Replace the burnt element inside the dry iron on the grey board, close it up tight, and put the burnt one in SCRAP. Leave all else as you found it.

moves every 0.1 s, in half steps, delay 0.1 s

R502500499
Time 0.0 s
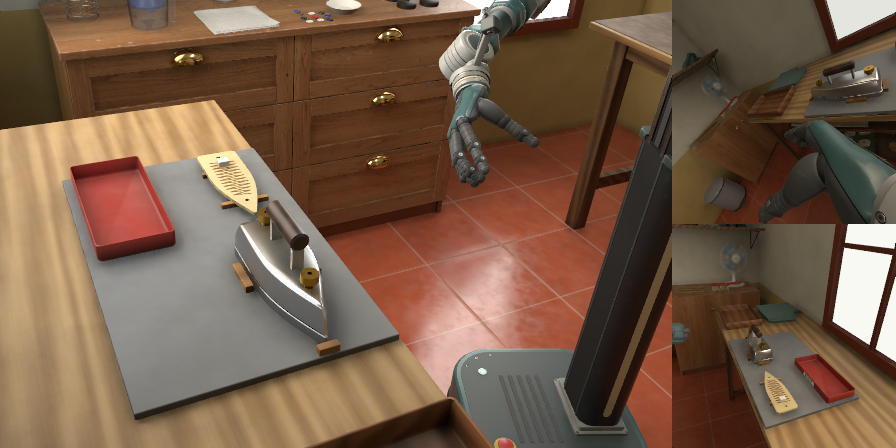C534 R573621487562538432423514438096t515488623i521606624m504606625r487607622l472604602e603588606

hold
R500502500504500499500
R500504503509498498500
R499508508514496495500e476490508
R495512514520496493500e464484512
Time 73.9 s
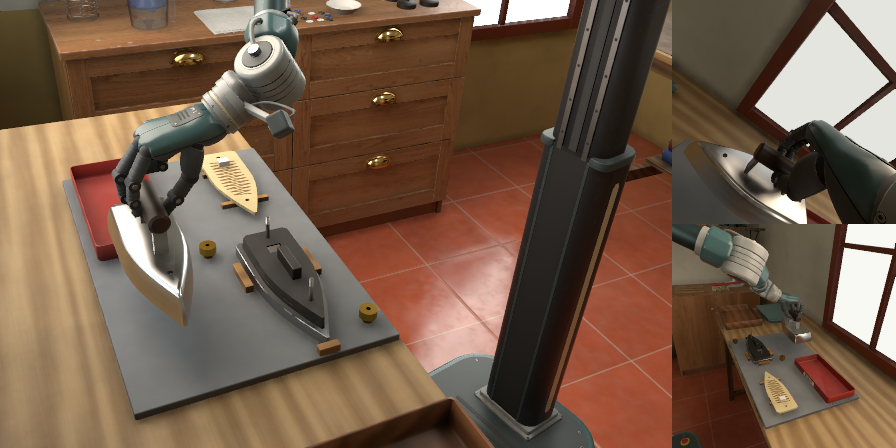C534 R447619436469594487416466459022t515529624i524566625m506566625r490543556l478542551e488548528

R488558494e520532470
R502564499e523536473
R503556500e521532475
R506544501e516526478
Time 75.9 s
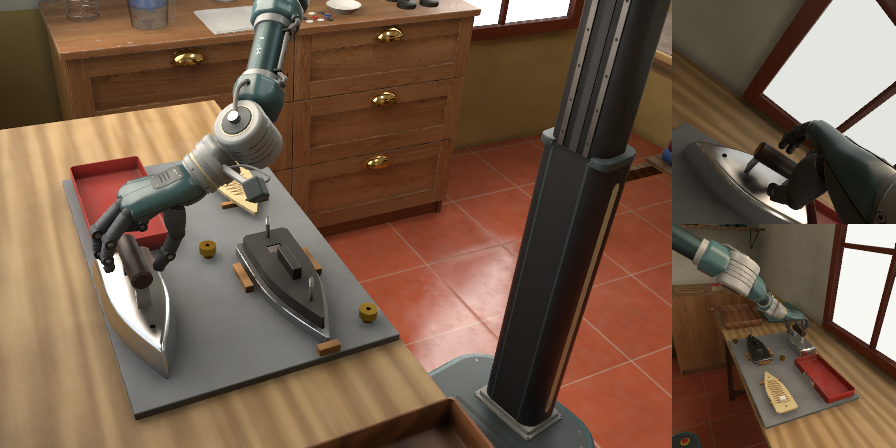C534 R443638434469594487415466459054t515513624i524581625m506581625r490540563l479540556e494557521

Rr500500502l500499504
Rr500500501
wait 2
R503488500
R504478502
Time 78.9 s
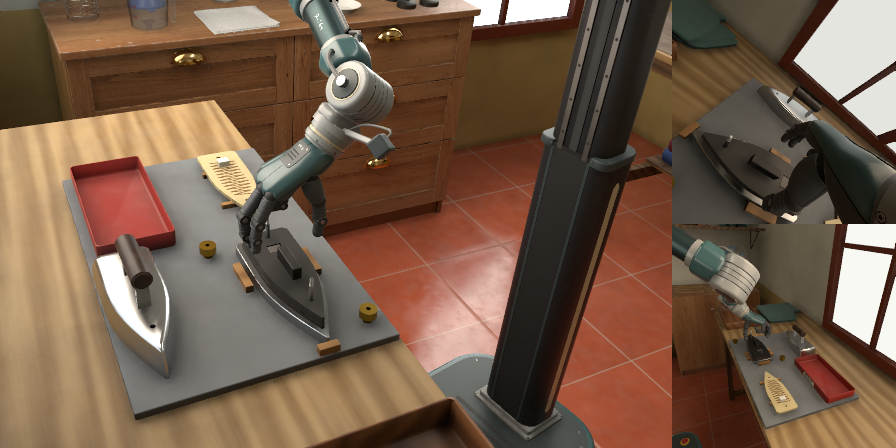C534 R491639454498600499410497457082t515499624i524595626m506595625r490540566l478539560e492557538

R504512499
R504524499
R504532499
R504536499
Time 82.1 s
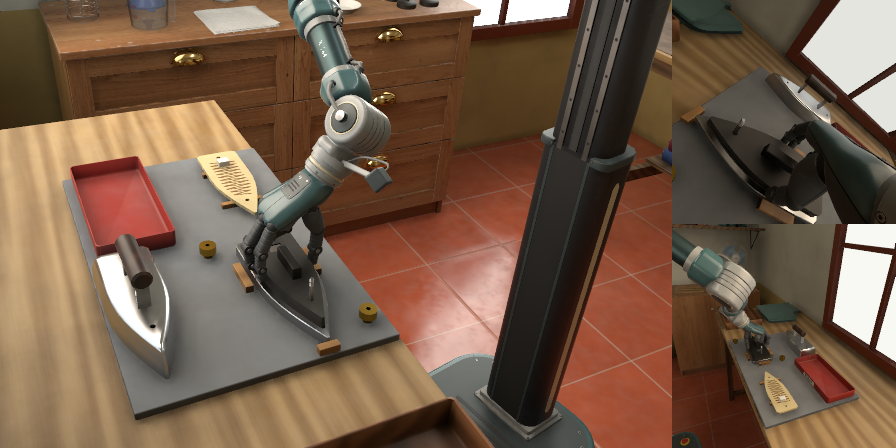C534 R492651454498600500410498456065t515509625i524588625m506589625r490542556l478542551e495562536

R502464499
R502454499
R502442499e485476506
R502440499e482472506
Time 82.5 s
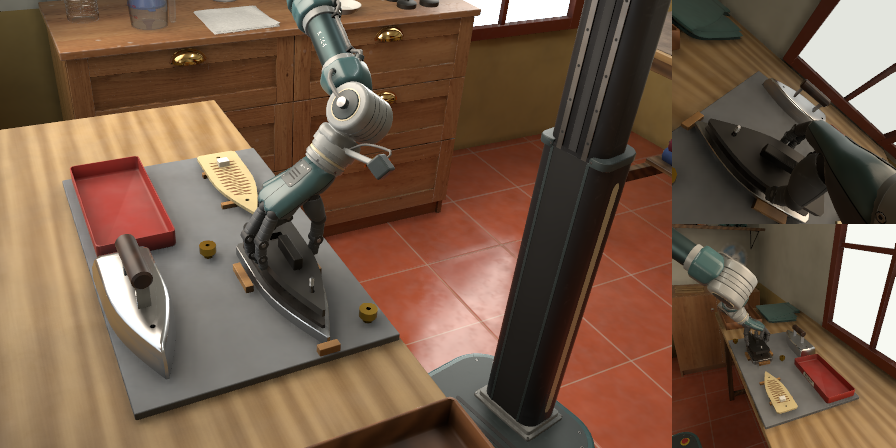C534 R492644454498600499410498456065t515509625i524588626m506589625r490542556l478542551e493559537

R502444499i498472496m499473493r500501500e485476506
R503460500e491484504
R502472499e494488502
R503482498e496492501
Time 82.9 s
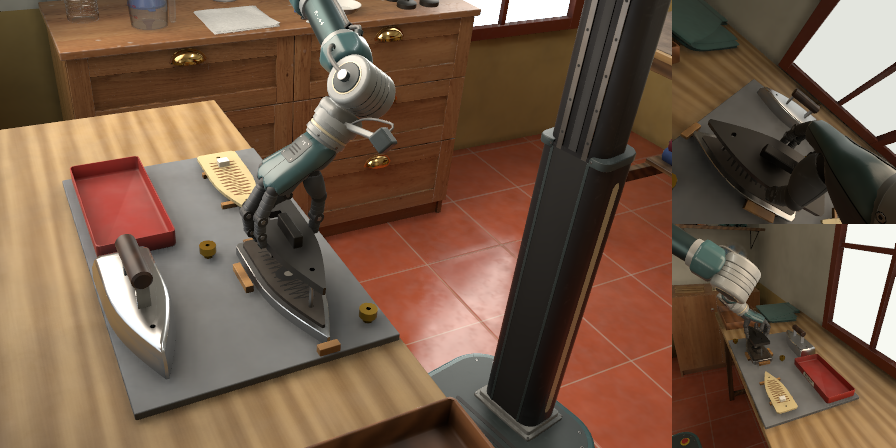C534 R492637454498600499410498456065t515509625i524588625m506589625r490543556l478542551e491556539

Rt505551484i498473497e497496500
hold
R503492500
hold
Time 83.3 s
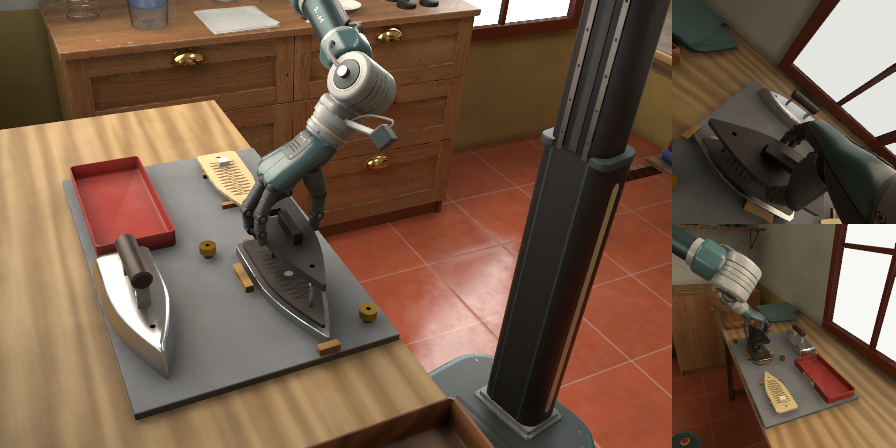C534 R492636454498600499410498456065t515509625i524588626m506589625r490543556l478542551e491556539

hold
hold
hold
R502494499
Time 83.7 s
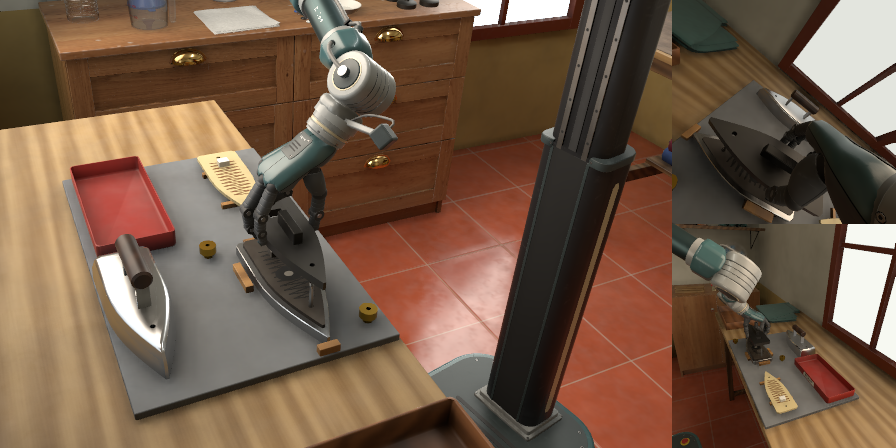C534 R492636454498600499410498456065t515509625i524588626m506589625r490543556l478542551e491556539

hold
hold
R504492499
hold
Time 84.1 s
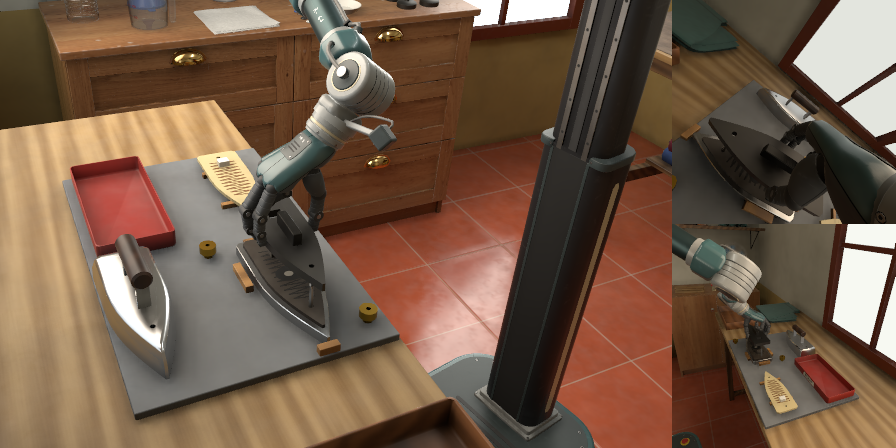C534 R492636454498600499410498456065t515509625i524588626m506589625r490543556l478542551e491556539

R503492498
R496492491
R485492479
R470492460497500500500e497492470
R456492443e498492457
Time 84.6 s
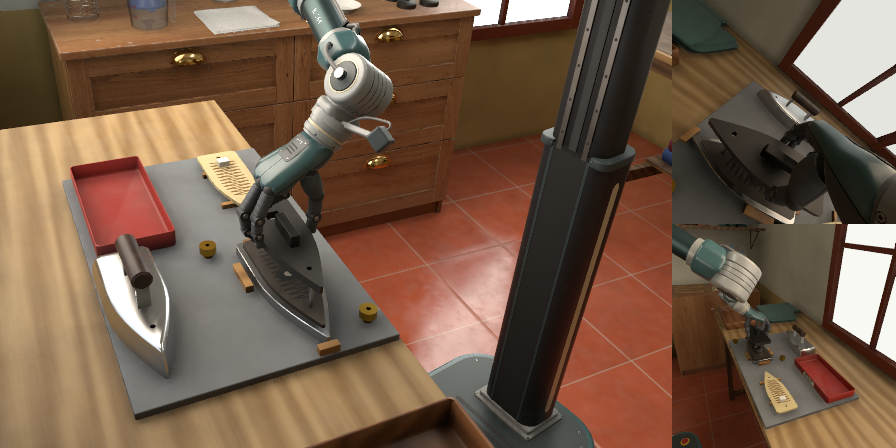C534 R490637451498600499410498456065t515509625i524588626m506589625r490543556l478542551e491555535

R447494432498500497500e500492446
R445498429498500497500e503496440
R452510438e509502444
R466524453497500500500e514510452
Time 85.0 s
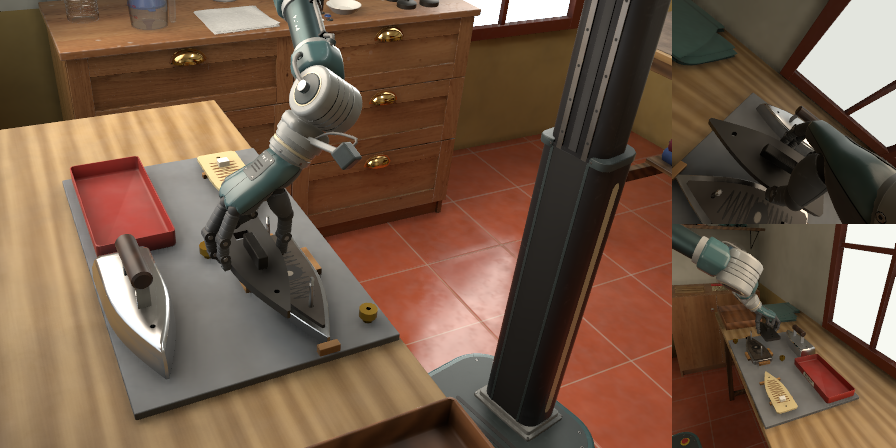C534 R478638437500600498410499456065t515509625i524588626m506589625r490543556l478542551e492555524

R481542474t504552483i498472496e520520463
R493552490e523526471
R503558500e526530478
R504550502e525528479
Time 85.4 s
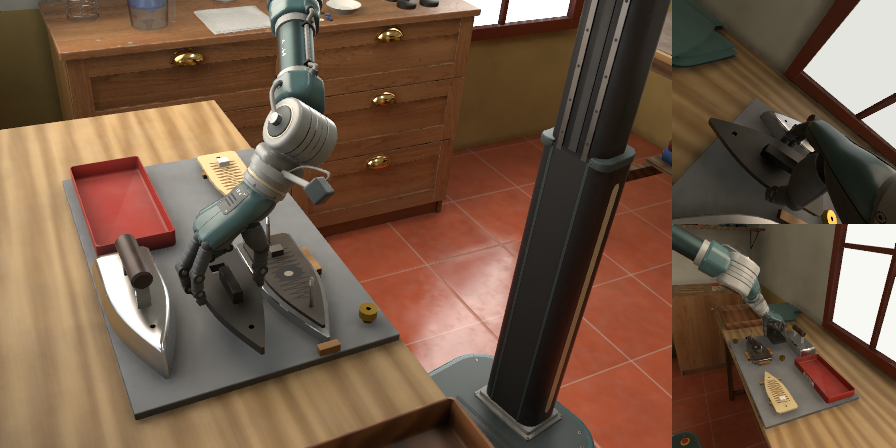C534 R474648432501600497410499456065t515509625i524588626m506589625r490543556l478542551e497560518

R504538502e520522483
R503524500e513514488
R504510499e507508490
R503500500e504504492
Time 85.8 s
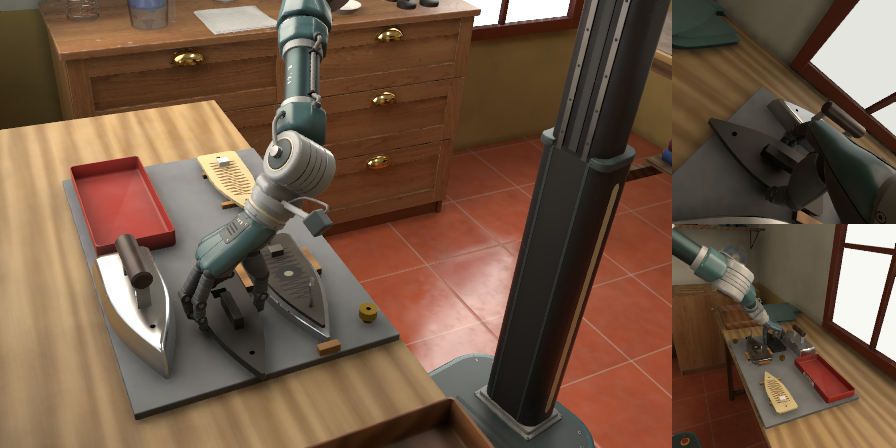C534 R474657432501600497410499456065t515509625i524588626m506589625r490543556l478542551e500564515

R501496502e501502494
R503504500t503540491i498479498m500480496e504502495
Rt501514499i499493500m500493499
Rt501500500i500501500m500501500
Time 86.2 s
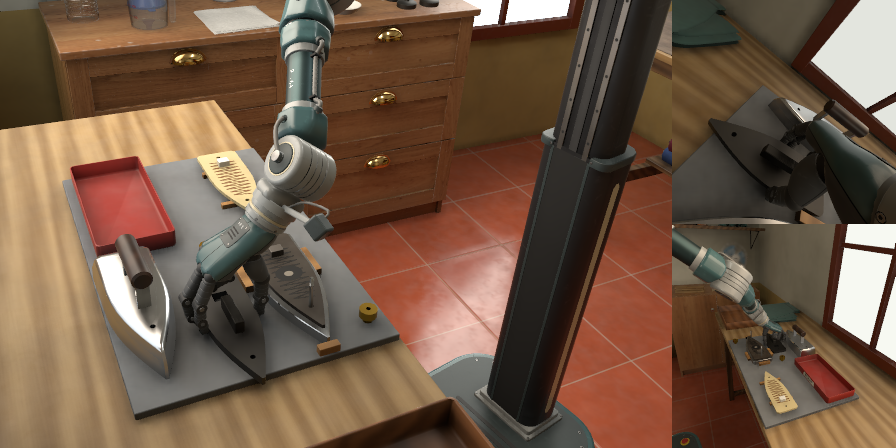C534 R474657432500600496410499456065t515508625i524588625m506588625r490543556l478542551e501564515

Rt500499500i500502500m500502500
Rt500499500i500502500m500502500
Rt500499500i500502500m500503501
Rt500495499i500505500m500506500r500499501l500499501
Rt501487499i500510500m500513500r500500503l500500503
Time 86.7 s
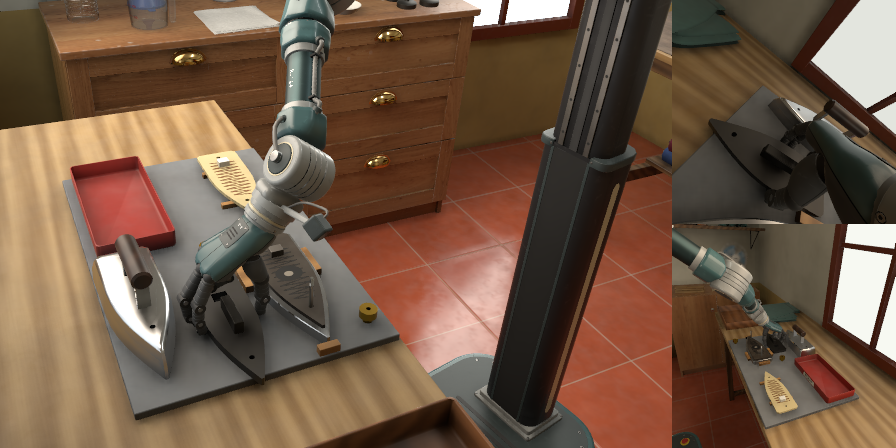C534 R474657432500600496410499456070t515506624i524591625m506591625r490543556l478542551e501564515

Rt501489499i500509500m500516500r500498506l501498505
Rt500496500i500504500m500515500r500499503l500499503
Rt500502500i500499500m501510499r500497504l501498504
Rt500503501i500497500m501506499r500498503
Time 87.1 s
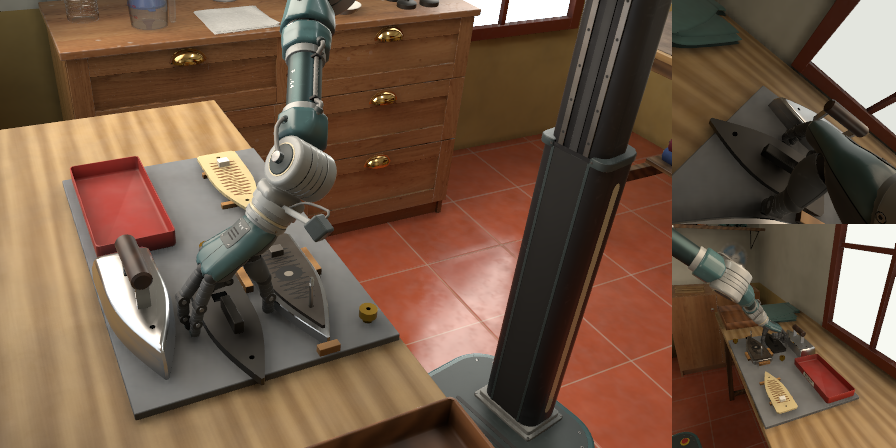C534 R474657432500600496410498456093t515495624i524600626m506606625r490541561l478540556e501564515

Ri500499500m500502500r500499505l501499504
Ri500497500m500491501l500500502
Rt500507501m500494501
R504500502t501528501i499488502m500484502r500501498l500501498
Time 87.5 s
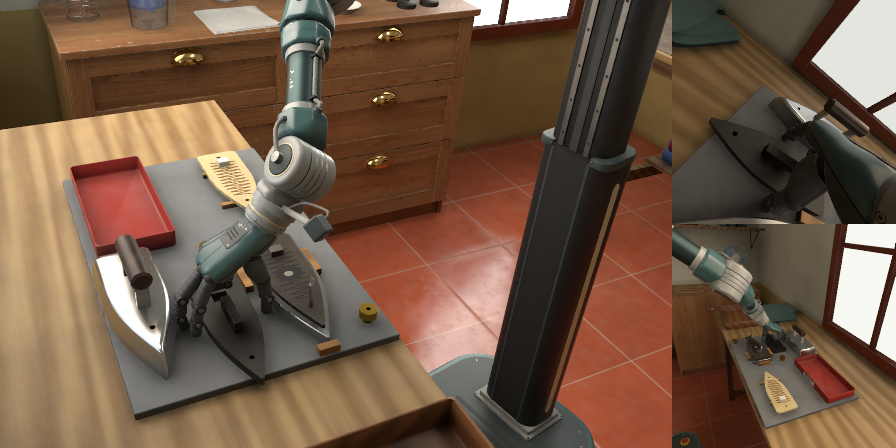C534 R474658432500600497410499456090t515497624i524597626m507607625r490540566l479539560e501564515

R504490502t502547494i499479501m499476501r500500497
R501474502t503550491i499477500m499474500r500500497l501500497
R498448501t502536491i499479499m500484498r500500497l501501498
R500418497t502533491i499475497m500482497r500500497l501501498
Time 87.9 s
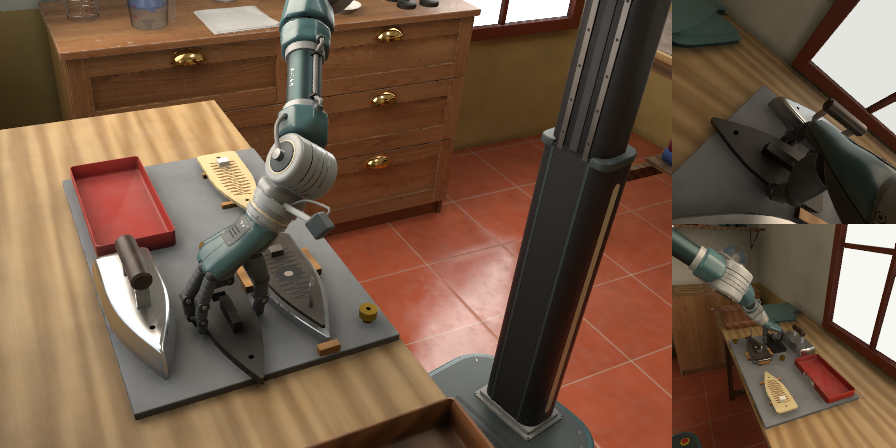C534 R474656432501600497410499456065t515513626i524592627m506594627r490540563l479540557e499562517

R503398498t502525494i499480498m500487498r500500497l500500498e464454522
R506402501500498500500t501517497i499485499m500493499r500500497l500500498e466454518
R503424500t502509499i499492500m500500499l500500498e475464511
R502452499t501503500i499495500m500502500r500501497l500501498e485478503
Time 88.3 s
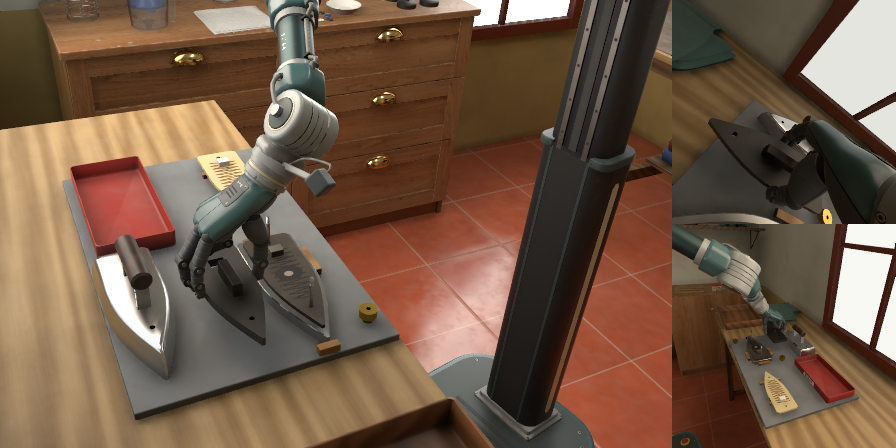C534 R474638432500600497410499456066t514509625i524589626m507591626r490540560l479540554e492554522

R503472498r500502499e493490498
R504502502t500493500i500502500m500495500r500500507l500499506e500500497
Rt500488500i500508500m499500500e502502496
Rt500487500i500510500m500504500
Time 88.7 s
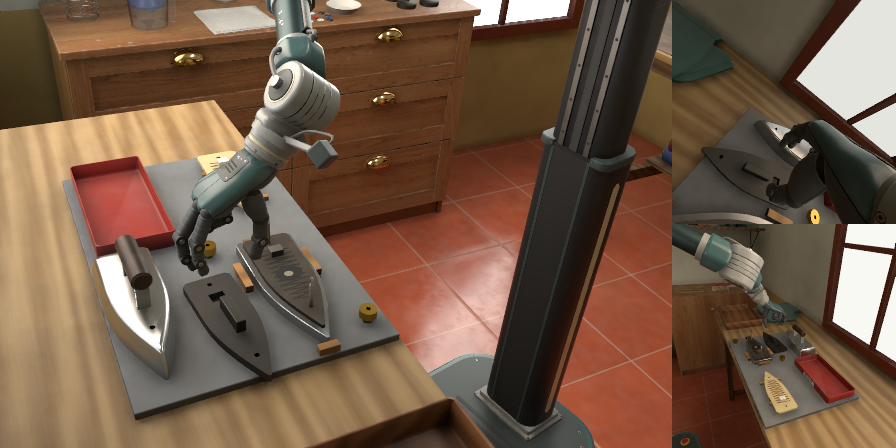C534 R474634432501600497410499456063t515510625i523586626m507590625r491540562l479540556e491553522

hold
Rl500499501
R503498500
Rt500498500i499503500m499492499
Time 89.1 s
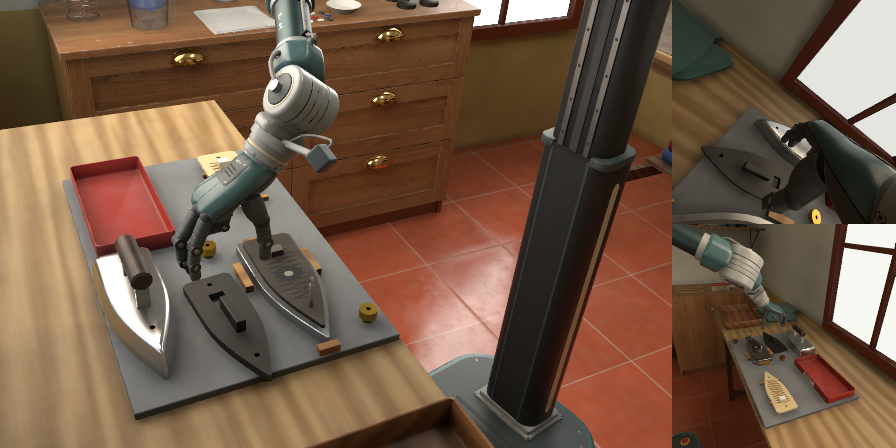C534 R474634432501600497410499456082t515499625i523595626m507595626r490540566l478539560e491553522

Rt500494500i496507500m498471489
Rt500491499i493509499m499454468
Rt500492498i493507498m501460454
Rm502480463
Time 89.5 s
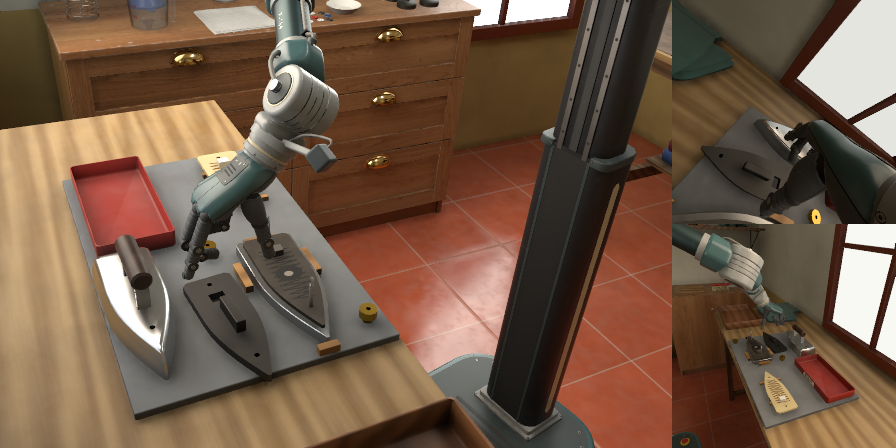C534 R474634432501600497410499456071t515490624i517603625m505549594r490540566l478539560e491553522

hold
Rm500499494
hold
Rt500502501i500499500
R505500504504500502500t500511502i500494502
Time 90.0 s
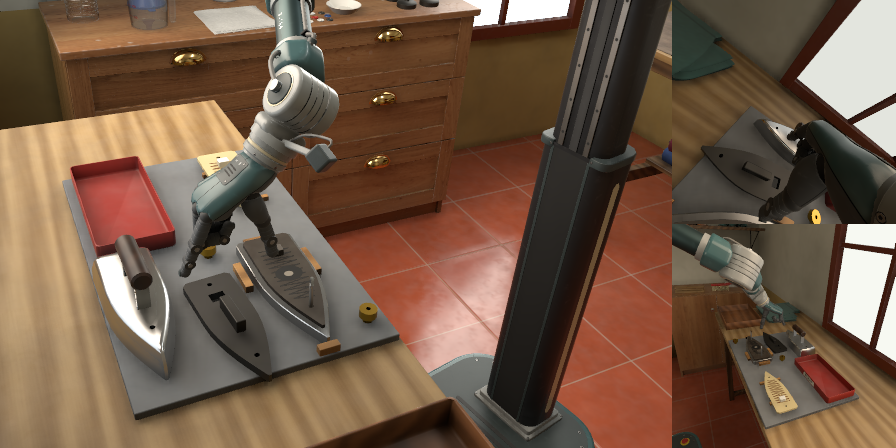C534 R474634432501600497410499456072t515488623i515606624m506543575r490540566l478539560e491553522

R509498513508500504500t500517501i500489501
R517498527516500508500t500513500i500485501
R525500544525500514500t500509500i500488500
R534500560536502518500t500510500i500489500
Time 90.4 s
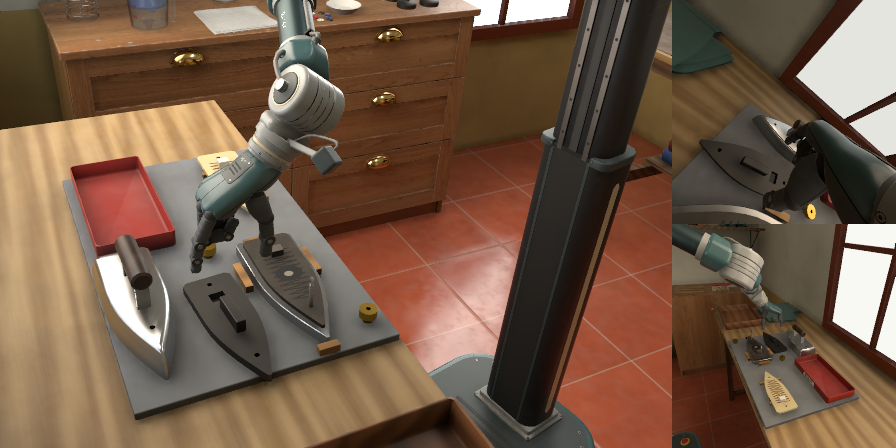C534 R475634435498600502410499456050t515503624i515593626m506543575r490540566l478539560e491552522

R541500569544502522500t500514500i500488500e505498479
R543504575548502524500t500512500i500488500e507500472
R543508575548500524500t500510500i500488500
R536512566541500522500t500503499i500494499m500500499
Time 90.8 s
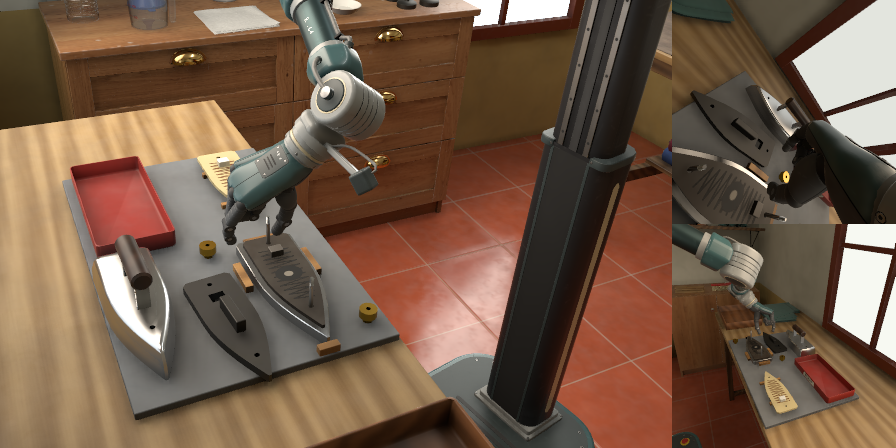C534 R483635452481592534410498456027t515518625i515577626m506543575r490540566l478539560e493553518

R530514550533502518500t501520495i502479495m500500497r500500498l501501498
R520516535523502511500t500501500i500498500m500501500r500500501l501500500
R513514518514500505500t501506499i501493499r499500500l501500500
R506510508t500493502i499508502m500500502r500500501l500500501
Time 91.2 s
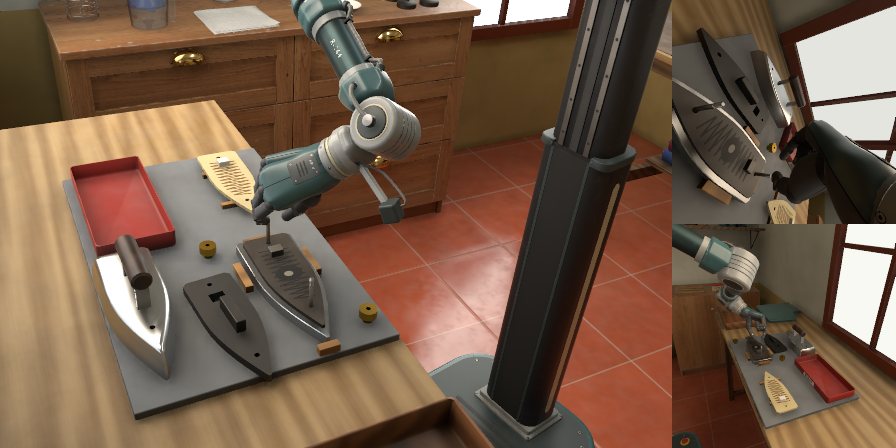C534 R487637462472582551410497456008t516530622i516562623m506543573r491540565l479539559e495556515

hold
Rt499496501
hold
hold
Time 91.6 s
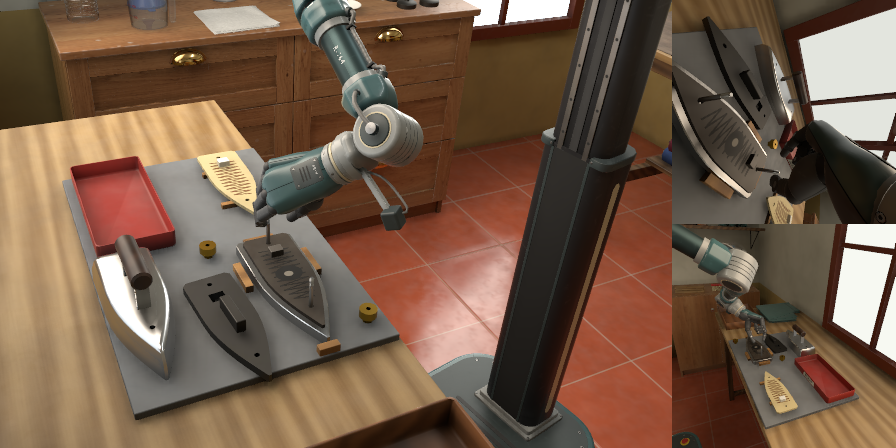C534 R488638463472580553410498456018t515524624i515570625m506544575r491540566l479539560e496557515

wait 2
R503506500
R503514500
R503526500
R502534499
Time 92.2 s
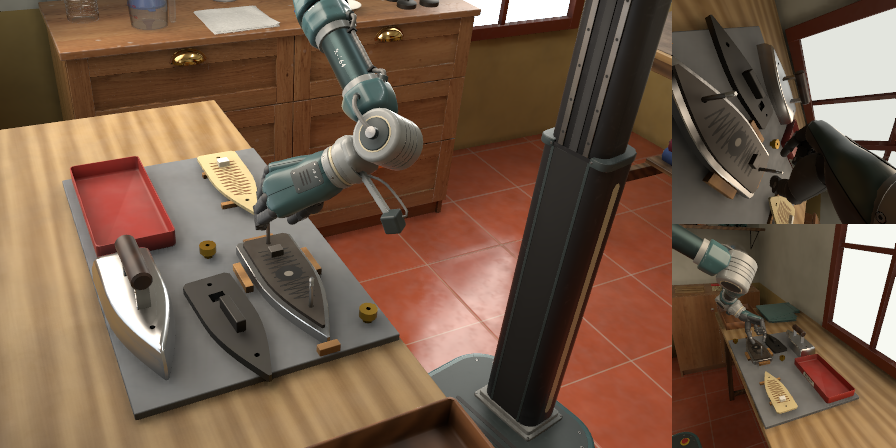C534 R488641463472580553410498456018t515524624i515570625m506544575r491540566l479539560e497558514

R503540500e517516485
R503540500
R503532498
R503526500
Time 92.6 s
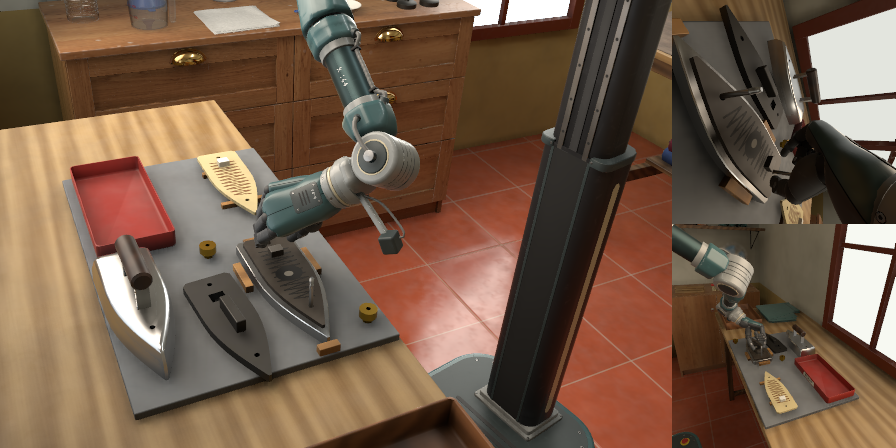C534 R488649463472580553410498456018t515524624i515570625m506544575r491540566l479539560e500561512

R503518500
R503510500
hold
hold
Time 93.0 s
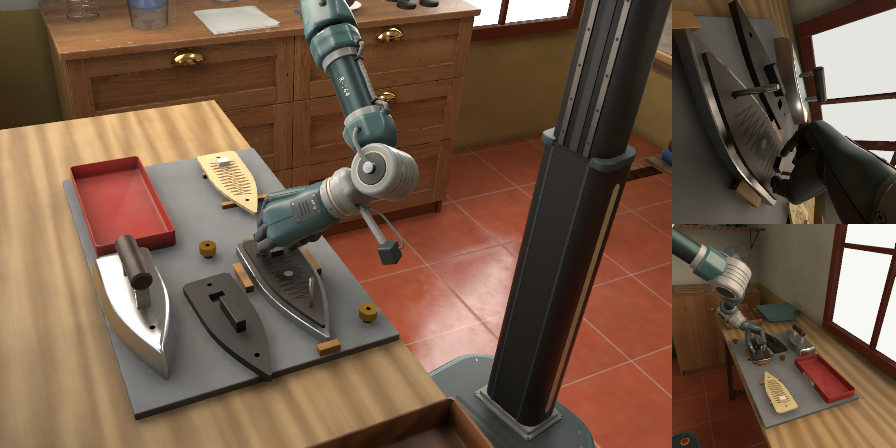C534 R488652463472580553410498456018t514524624i515570625m506544575r491540566l479539560e501563512

Rt502502500i500498500
Rt502505500i500496500
hold
Ri499496500
Rt501504500i500496500
Rt501504500i500495500
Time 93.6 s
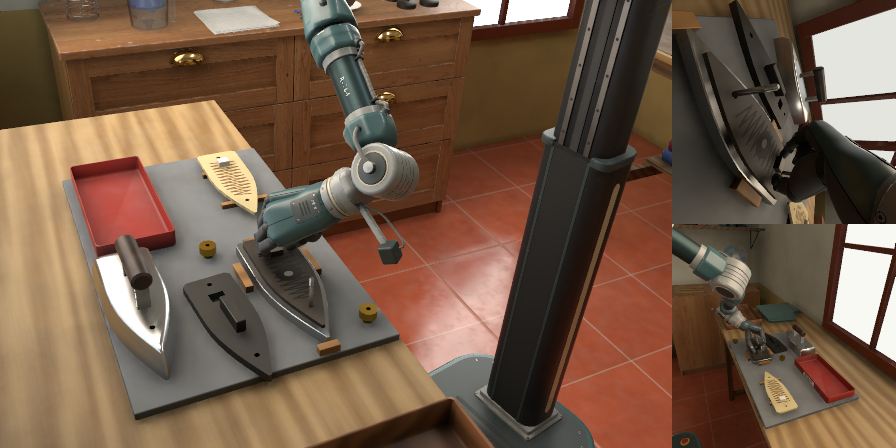C534 R488651463472580553410498456013t514527624i515566625m506543574r491540566l479539560e501563512

Rt501504500i500501500
Rt501504500i500501500
R503502500501502502500t501504500
Rt501504500
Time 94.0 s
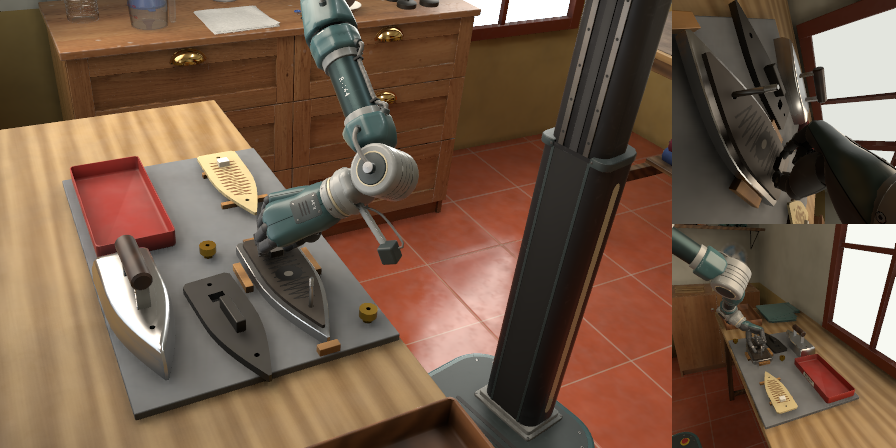C534 R488651463472580553410498456009t514531624i515566626m506543575r491540566l479539560e502563512

Rt502505500
Rt502505500
Rt503517494i503481494m500500498r500500499l500500499
Rt506534483i507464483m500500497r500500497l500500497
Rt509545471i510454471m500500497l501500497
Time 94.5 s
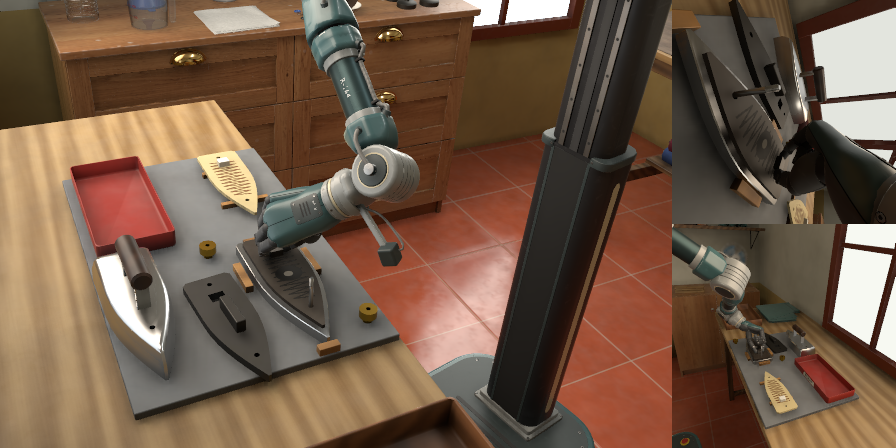C534 R488652463472580554410497457004t514535624i515564625m506544572r491540564l479539558e502563511

Ri510456473m500500497r500500497
Ri510456472m500500497r500500497l501501497
Rt508543473i510454472m500500497
Rm500500497r499500497l500500498
Rm500500497r499500497l500500498
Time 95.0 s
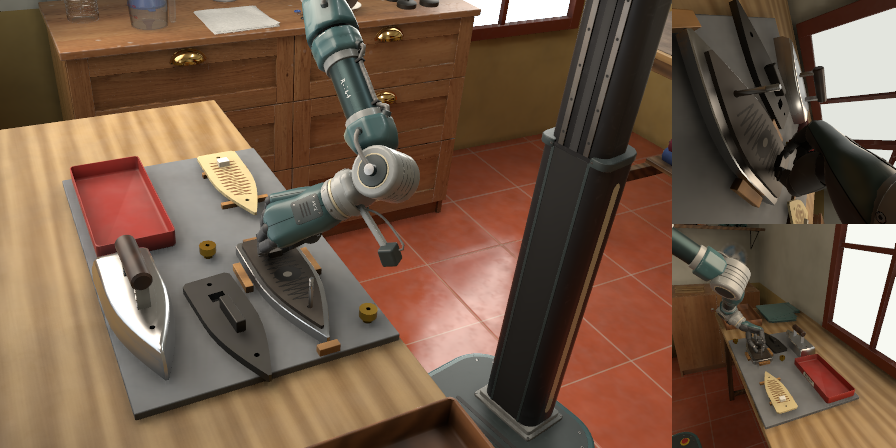C534 R488652463472580553410497456002t514538623i515565625m507544568r490540560l479540554e502563511

hold
R500498500499500498500m500500497r500501498l500501498
R500496500492500496500
R501494502487500492500
R500492503484500492500i510453471m500501498r500501499l500501499
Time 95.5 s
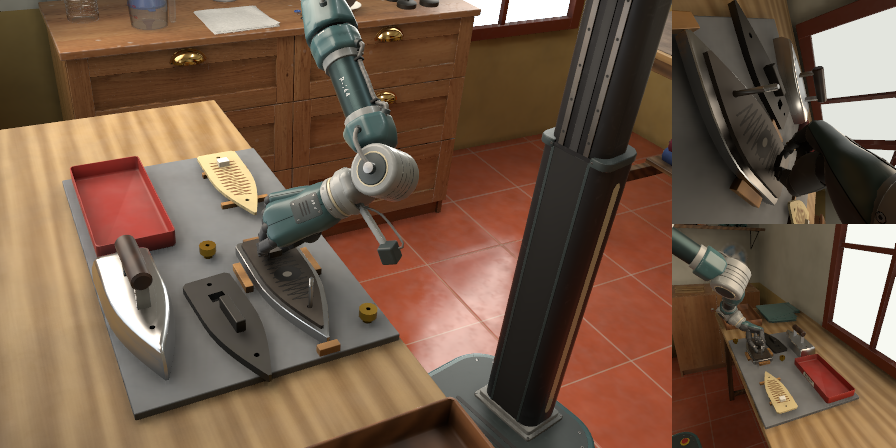C534 R488651463473582550410497456002t514538623i515566625m507544565r490541557l479541552e500562514

R500490503482500493500t506536480i508458477
R501488502482500493500t505529486i507464483m500501497r500501498l500501498
R501488502484500492500t504523490i505470488m500501498
R501490502488500494500t503519493i504475491r500501499
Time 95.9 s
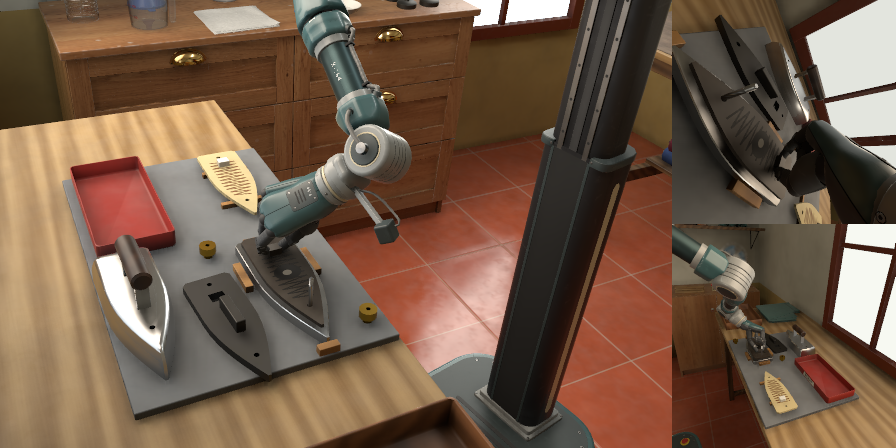C534 R488650463478589540410497456004t514537623i515565625m507545562r490542556l478542551e497561521

R501492502492500496500t503521492r499502500
Rt503524490i504474490m500500501
Rt503522491i504477492l500500501
Rt503525489i504475490
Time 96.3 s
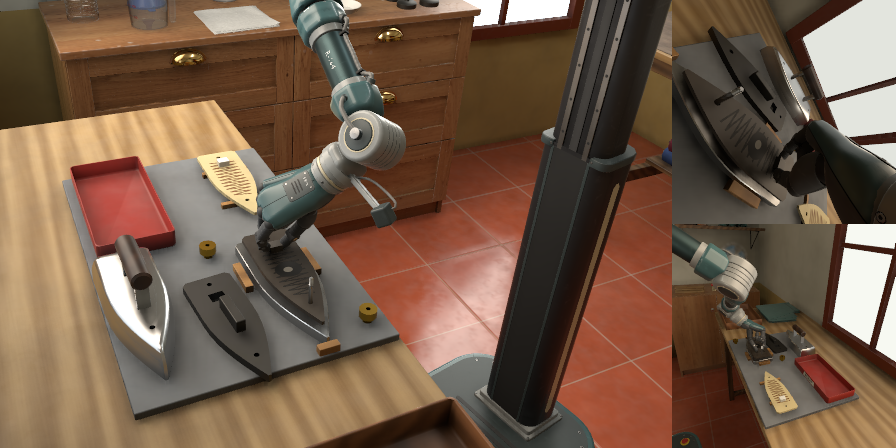C534 R488649463480591536410498457005t514535624i515564625m507546562r490543555l478542550e496560523

Rt503522491i504477491
Rt503524490i505474490
Rt503522491i504477491
hold
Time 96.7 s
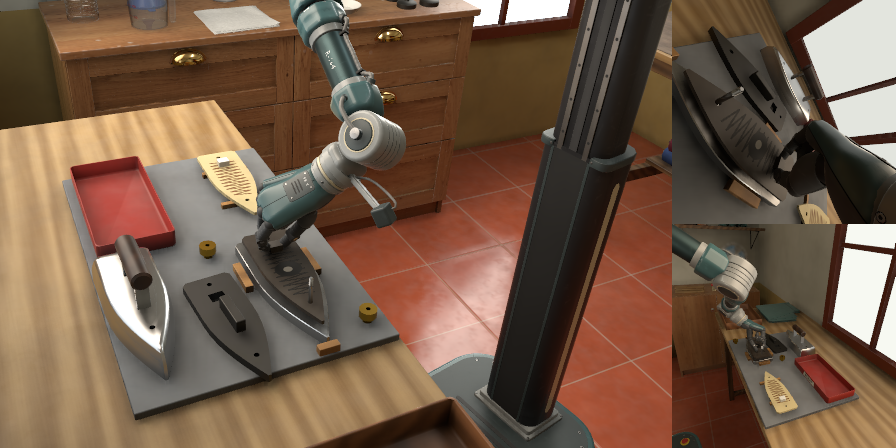C534 R488649463480591536410498457005t515535624i517564625m507546562r489543556l478542551e496560523

R504492499497500500500t502527488i503472488e493492500
R503488500494500499500t503524490i505474490
R503486500493500498500
R503486500
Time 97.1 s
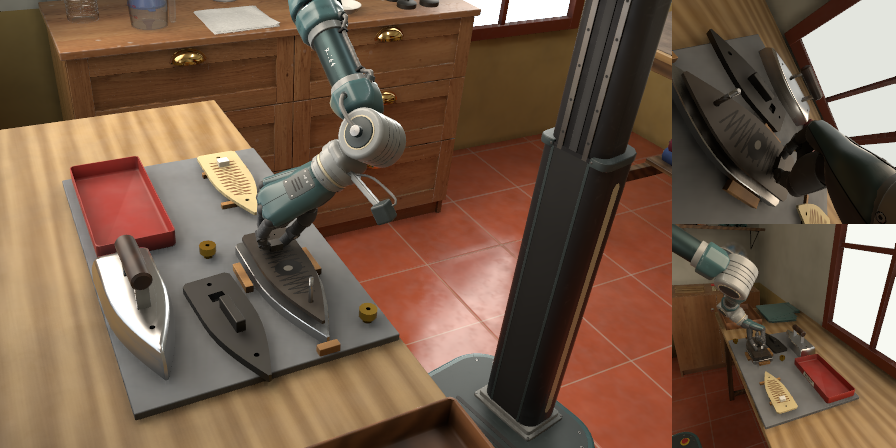C534 R488648463481592534410497457005t515535624i518564626m507546562r489543556l478542551e494558524

R503486500496500498500t502529487i502470486
R502486499496500498500t503533483i503465482
R502486499496500498500t504537480i504461479
R503486500t505536481i505462480
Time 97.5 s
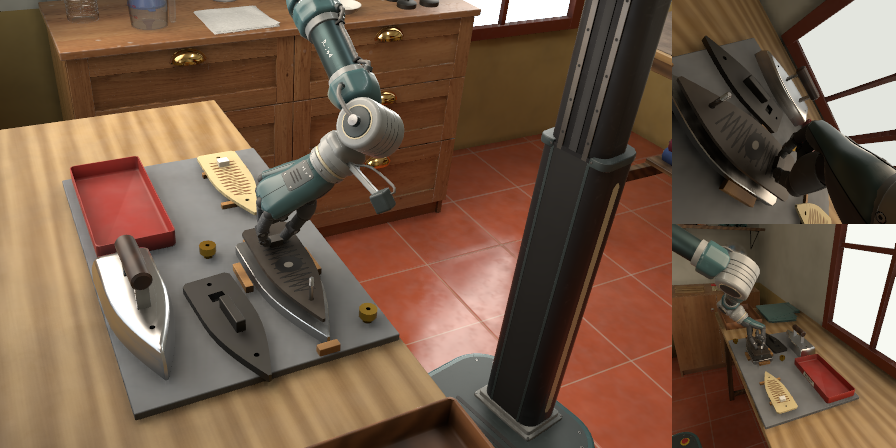C534 R488646463482593532410497457004t514536624i517564626m507546562r489543556l478542551e493557526

Rt505529487i505469486m500500499r500500499l500500499
R501496502t503521492i503476491
Rt504526489i504472488
Rt505531485i506468485m500500501l501500501
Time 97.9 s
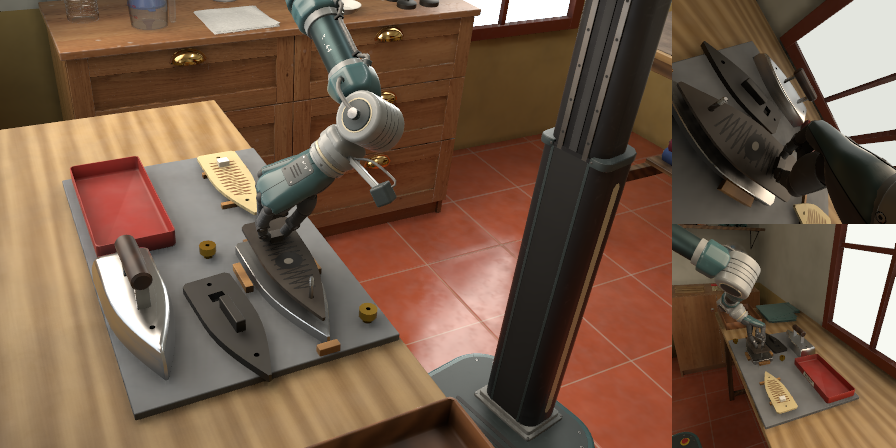C534 R488644463483594531410497457005t514535624i515564625m507546561r490543555l477542550e493557526

Rt506536481i507464481r500500501
Rt504531485i504467484
R503498500497500500500t506537480i507462479
R503498500493500498500t507541476i509458475
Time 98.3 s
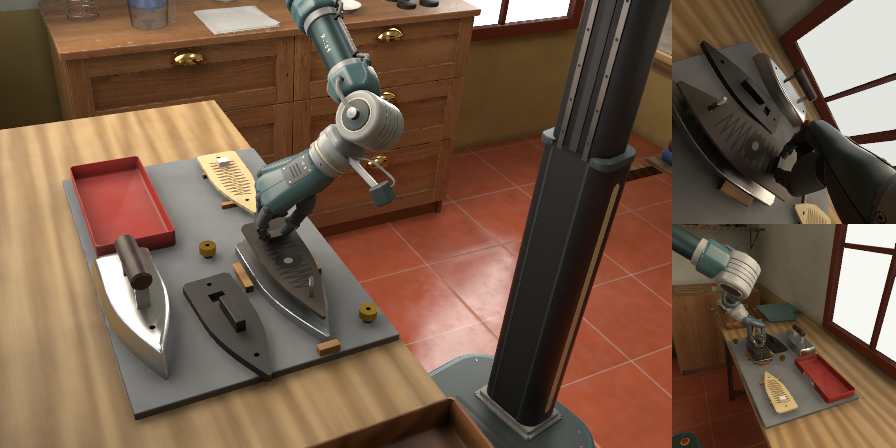C534 R488644463483594531410497457004t514536624i516564625m507546562r490543556l478542551e493557527

R501496502489500495500t507540477i508459476
R501496502488500494500i509458475
R501498502488500494500t508543473i510455471
R503498500490500497500
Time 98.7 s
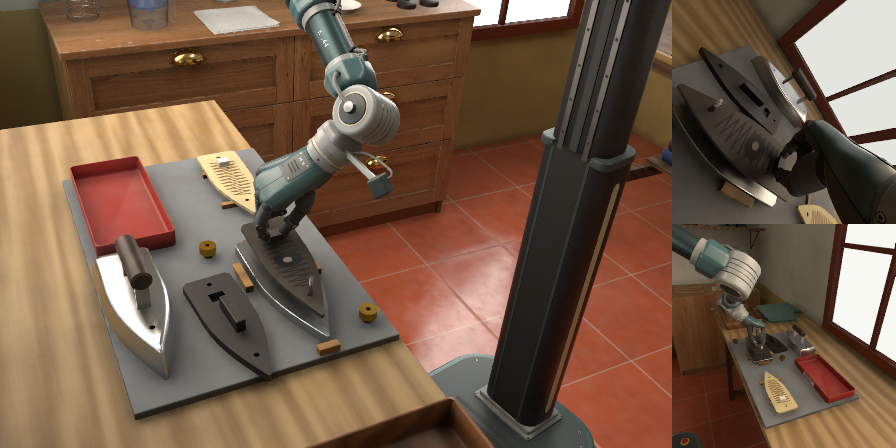C534 R488644464486596524410498457004t514536624i515564625m507546562r490543556l478542551e492556531

R503498500493500498500t507540476i509456474
Rt506533483i508461480m500500499r500501499l500500499
R502498499t505525489i506467486m500500498r500501498l500501498
Rt504518493i504474491l500501499
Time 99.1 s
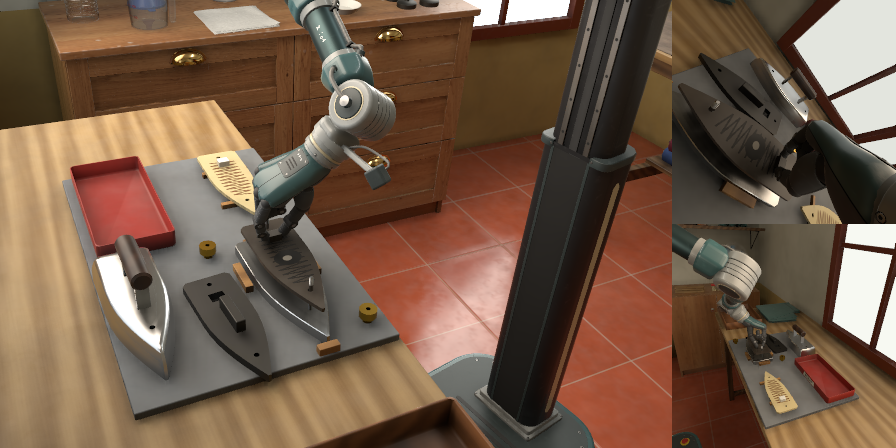C534 R488644464488597521410498457003t513537623i515565625m507546562r490544556l478542550e492556533

Rm499500500
Rt503522491i504477491m500500501r500500501l501499501
hold
hold
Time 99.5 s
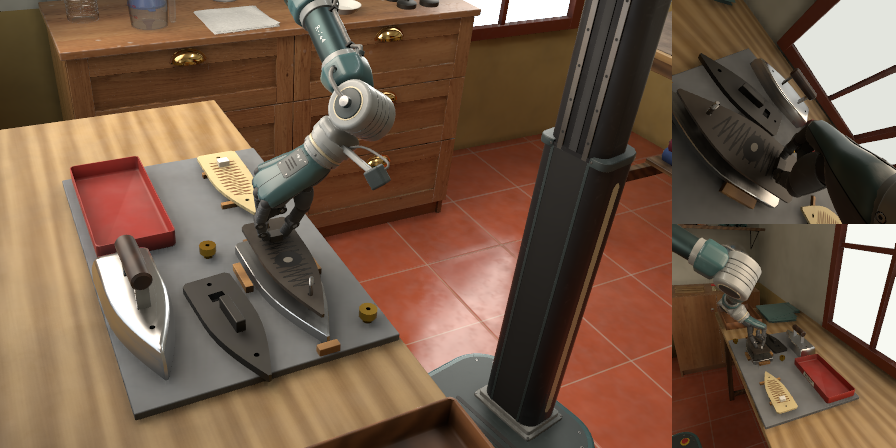C534 R488644464488597521410498457005t514535624i515564625m506545561r490544555l478542550e492556533

R503494500497500500500
R503488500496500498500
R502486499496500498500
R502486499496500498500
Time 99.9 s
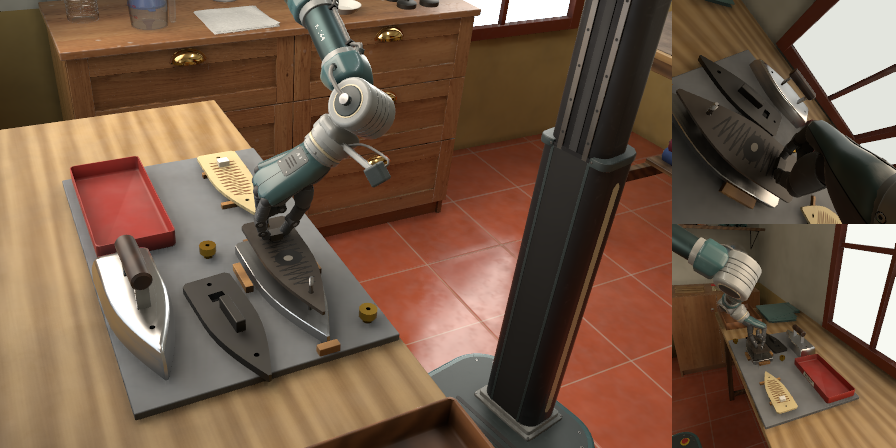C534 R488643464488598519410498457005t514535624i515564625m507546561r490544556l478542550e491555534

R503486500496500498500
R503484500496500498500t504527489i505472488m500500501r500499500e493488508
R503486500496500498500t505531486i506468485e494488505
R503488500497500500500t506536482i507464481
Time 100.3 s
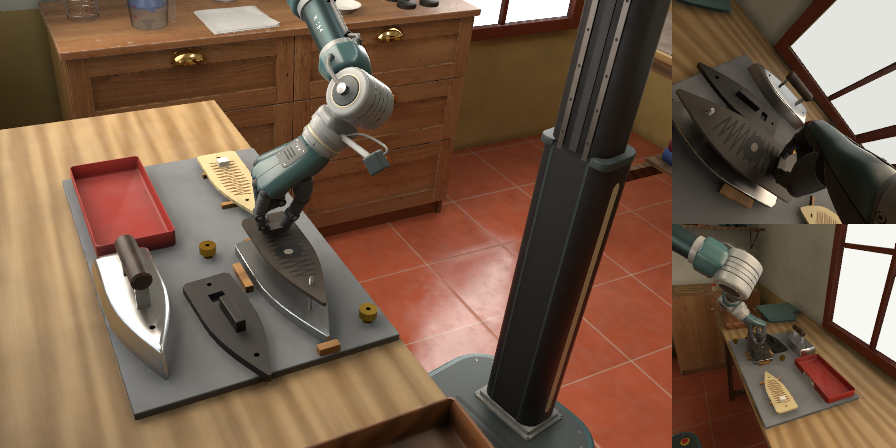C534 R488640464490598516410498457005t514535624i516564625m507546562r490543556l478542550e490553536

R503492500t506539478i507460477
Rt508543474i509457473
Rt508544472i510455471
Rt508544473
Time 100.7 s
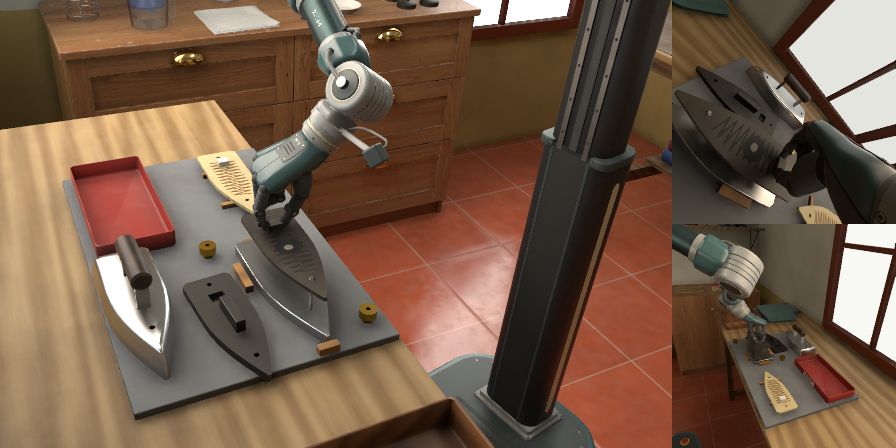C534 R488639464490598516410498458004t514536623i515564625m507546562r490543556l478542550e490553536

Rt508542474
hold
hold
hold
R503492500497500500500
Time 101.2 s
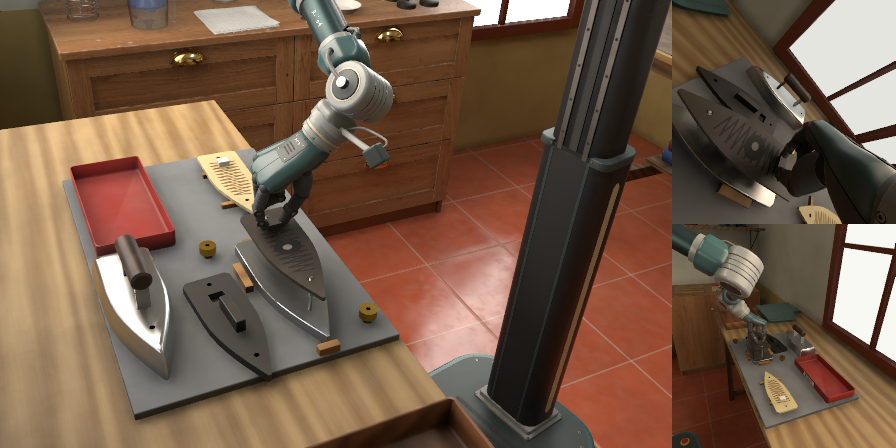C534 R488639464490598516410498457003t513537623i515565625m507546562r490543556l478542550e490553536

R503488500496500498500
R503484500496500498500
R503484500496500498500
R503484500496500498500
